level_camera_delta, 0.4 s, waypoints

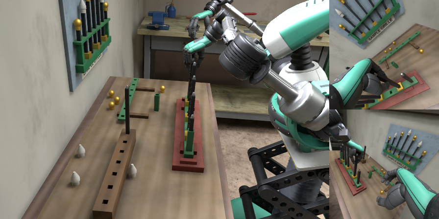R 174 337 1320, -5 91 -42, -87 -24 -42, 43, tips 15 18 124, 24 75 126, 6 76 125, -10 41 66, -21 39 60. L 125 397 1067, 0 100 -2, 100 0 -4, 2, tips 15 -34 124, 16 -56 126, 6 -45 63, -10 -43 56, -22 -42 51. Base. Camera 615, 2 48 88, 100 -5 0

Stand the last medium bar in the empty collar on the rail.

R500500500500500501501t500500500i500500500m500501500r500500500l500500500 L500511500500500500498t501491498i501508497m500500500r500500501l500500500 B500500500
